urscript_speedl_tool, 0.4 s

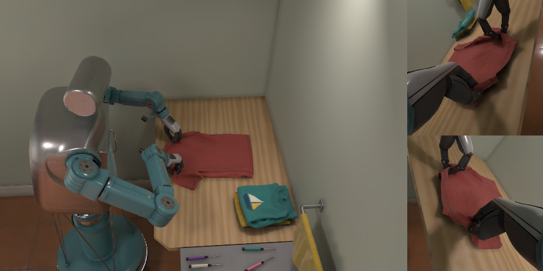R -113 1427 1196, 0 100 0, 80 0 61, 0, tips 15 41 123, 21 56 125, 4 55 124. L -125 1427 1395, 0 100 0, -86 0 51, 0, tips 15 -42 122, 20 -54 125, 4 -52 123. Base. Camera 2220, 1 71 71, 100 -2 0

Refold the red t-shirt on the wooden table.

speedl(in_tool([0.002, -0.011, -0.001, 0.00, 0.02, 0.00]), a=5) # right
rq_move(211) # right
set_thumb([-0.006, -0.074, 0.020]) # right
set_index([0.002, 0.055, 0.014]) # right
set_middle([-0.001, 0.036, 0.008]) # right
speedl(in_tool([0.000, 0.011, 0.000, 0.00, 0.00, 0.00]), a=5) # left
rq_move(215) # left
set_thumb([-0.007, 0.070, 0.020]) # left
set_index([0.003, -0.061, 0.015]) # left
set_middle([0.000, -0.041, 0.007]) # left
set_base([0.000, 0.000, 0.000])
